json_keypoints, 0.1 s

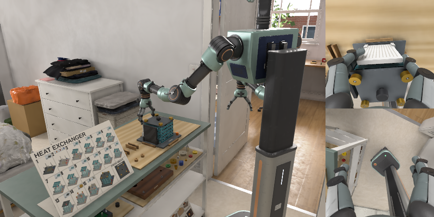R 384 -209 127, -1 0 -100, -64 -77 0, 126, tips 0 -80 143, 12 78 144, -12 79 144. L 543 442 129, 1 -1 -100, 36 -93 2, 91, tips 0 59 145, 12 -41 146, -12 -57 146. Base. Camera -912 1055 759, 84 -42 -33, -46 -89 -3
{"right": {"points": [385.0, -209.2, 247.3, 431.3, -153.2, 127.1, 337.4, -265.1, 127.5], "thumb": [0.0, -79.9, 142.7], "index": [11.5, 78.5, 143.9], "middle": [-11.5, 78.8, 143.9]}, "left": {"points": [540.9, 443.4, 248.6, 562.5, 390.1, 129.6, 523.0, 493.4, 127.6], "thumb": [0.0, 58.7, 145.3], "index": [11.5, -40.9, 146.4], "middle": [-11.5, -56.9, 146.1]}, "base": [0.0, 0.0, 0.000]}

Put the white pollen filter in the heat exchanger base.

{"right": {"points": [384.9, -209.0, 247.3, 431.3, -153.1, 127.1, 337.4, -265.0, 127.6], "thumb": [0.0, -79.0, 143.0], "index": [11.5, 78.8, 143.7], "middle": [-11.5, 79.1, 143.7]}, "left": {"points": [540.9, 443.4, 249.0, 563.7, 386.7, 130.1, 521.6, 496.7, 127.9], "thumb": [0.0, 62.7, 145.3], "index": [11.5, -45.9, 146.4], "middle": [-11.5, -60.9, 146.1]}, "base": [-0.1, 0.1, 0.000]}
